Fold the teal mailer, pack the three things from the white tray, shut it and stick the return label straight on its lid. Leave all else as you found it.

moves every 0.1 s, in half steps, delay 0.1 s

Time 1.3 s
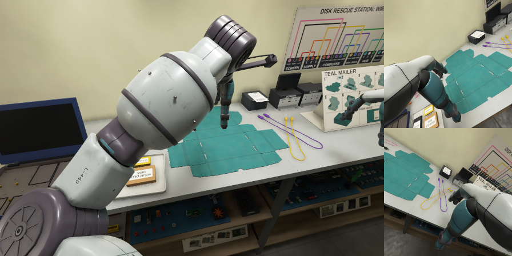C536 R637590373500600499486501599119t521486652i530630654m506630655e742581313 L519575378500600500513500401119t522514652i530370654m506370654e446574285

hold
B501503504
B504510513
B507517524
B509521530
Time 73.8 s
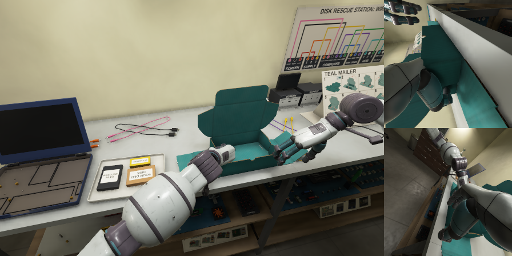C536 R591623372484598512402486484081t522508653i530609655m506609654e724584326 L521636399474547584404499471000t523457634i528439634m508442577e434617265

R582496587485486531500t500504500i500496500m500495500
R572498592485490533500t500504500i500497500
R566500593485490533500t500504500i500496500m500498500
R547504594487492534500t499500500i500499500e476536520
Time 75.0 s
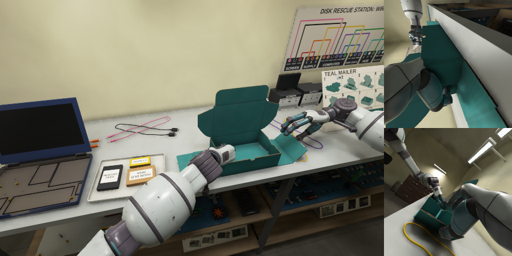C536 R603628409431572488431430480067t521514653i530602655m506602654e711615329 L521636399474547585404500471000t523457634i528439634m508442577e434617265

R450532495498500506500e471544500
R454510496
R456484494
R454460494
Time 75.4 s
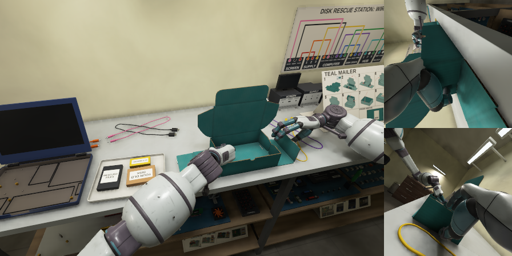C536 R594631407429569488433428481071t521510653i530602655m506602654e706624329 L521636399474547585404500471000t523457634i528439634m508442577e434617265

R448450492t500507500
R441450490t500513501e485486519
R429458487t501517501e478488521 L496536507
R434460490t501512500
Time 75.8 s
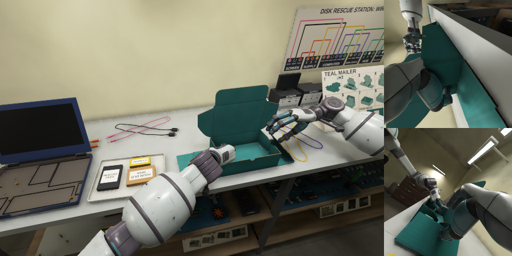C536 R584621405430570488432429480069t521512653i530602655m506602654e704621332 L521636399474546585404500471000t523457634i528439634m508442577e434617265

R444458493
R442470492t500498500
R436486491t499495500e474498518
R473492499500500500500t499494500
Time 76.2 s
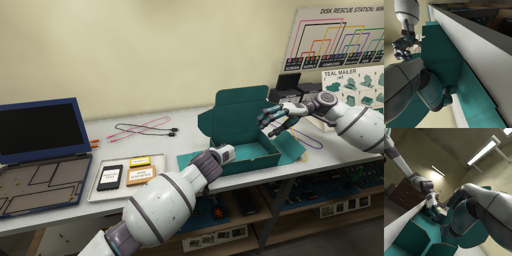C536 R572613402429570487433428480062t522519653i530602655m506602654e699619336 L521636399474546585404500471000t523457634i528439634m508442577e434617265

R534484513501500498500
R579486524t500498500
R593494525501500498500e543480481
R594506528501500496500e543480481
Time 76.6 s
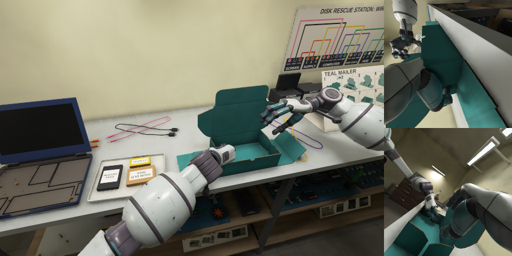C536 R579610404430570488432429480067t521515653i530602655m506602654e700617336 L521636399474546585404500471000t523457634i528439634m508442577e434617265

R595510530501500496500e539484480
R596518535507500496500e532490480
R594522536513500497500e528492481
R589532539517500498500e521498485
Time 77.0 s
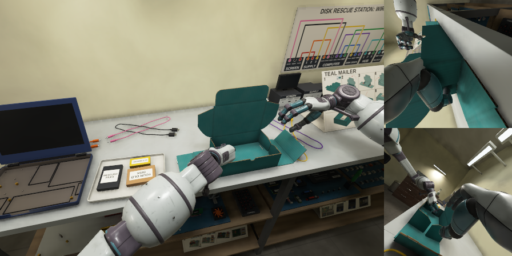C536 R599611409431572492431431477067t521514653i530602655m506602654e708614332 L521636399474546585404500471000t523457634i528439634m508442577e434617265

R581544539519500499500e516504486
R559554535520500501500e512510487
R536560527520500501500
R514548516512500501500
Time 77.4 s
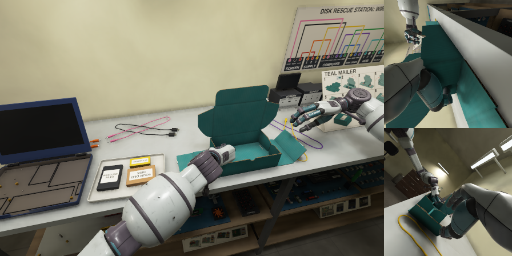C536 R614620416430572502432434468067t521514653i530602655m506602654e712614328 L521636399474546585404500471000t523457634i528439634m508442577e434617265

R503524511
R498508506501500498500
hold
R497504503
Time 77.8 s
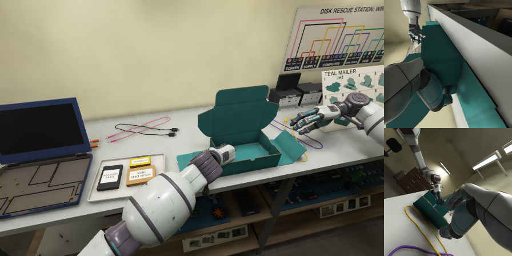C536 R616624417430571505432436465067t521514653i530602655m506602654e712617327 L521636399474546585404500471000t523457634i528439634m508442577e434617265

R486512498494500500500
R472520490483500502500 L495532511516500502500
R463528484477500502500 L494530513518500503500
R462528481477500502500 L492530512520500503500
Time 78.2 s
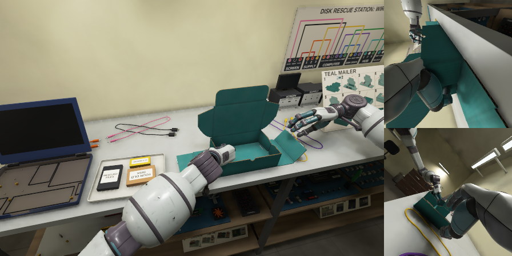C536 R612626415430571500432433470067t521514653i530602655m506602654e712618327 L521636399474546585404500471000t523457634i528439634m508442577e434617265

R462528481479500502500e492514500 L492528514522500504500
R462528481479498501500e492512500
R472520488485498500500e494508500 L492528514522500504500
hold
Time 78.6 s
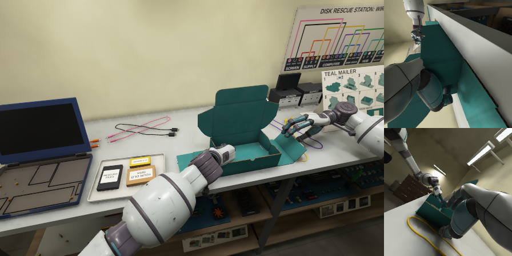C536 R605630409429570489433429480067t521514653i530602655m506602654e710621327 L521636399474545585404499471000t523457634i528439634m508442577e434617265

hold
L494530513
hold
L494530513520500501500
hold
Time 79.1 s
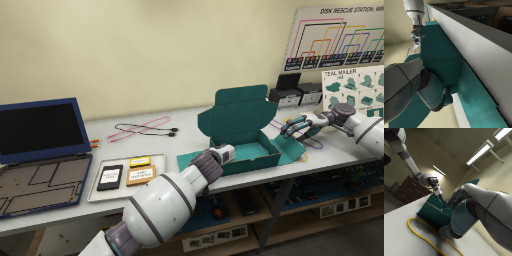C536 R604631409429570488433428480067t521514653i530602655m506602654e709622327 L521636399473544585404499471000t524457634i528439634m508442577e434617265

R497502503
hold
hold
hold
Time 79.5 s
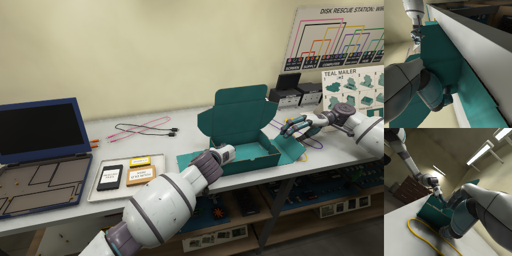C536 R604630409429570488433428480067t521514653i530602655m506602654e709621327 L521635399473544586404499470000t524457634i528439634m508442577e434618265

R487502503
R475498501
R467490499
R467482499
R468476497
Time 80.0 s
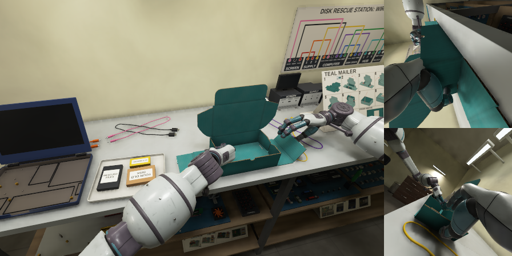C536 R600629408429570488433428480067t521514653i530602655m506602654e708622328 L521635399473544586404499470000t524457634i528439634m508442577e434618265

R468474497
R466474497e494490509
R464476496e493488511
R460474495e491490512
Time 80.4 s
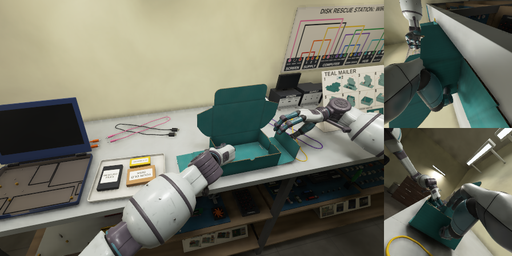C536 R594623407429570488433429480068t521513653i530602655m506602654e707620330 L521635399473544586404499471000t524457634i528439634m508442577e434617265

R454474494t501502500e486494513
R448472494t501503500e484496514
R442476492e479496517
R436484491t500503500e477500516
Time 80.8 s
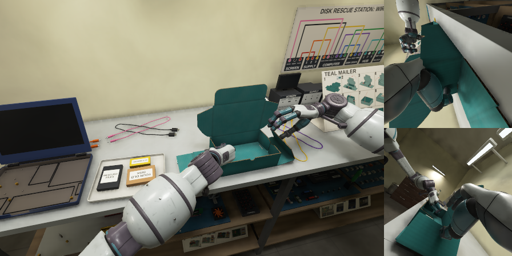C536 R585616405429570488433429480068t521513653i530602655m506602654e704618333 L521635399473544586404499470000t524457634i528439634m508442577e434618265

R434492490e475502516
R436502491t500499500e473506513
R444504493t500499500e476506512
R491494504e497496503
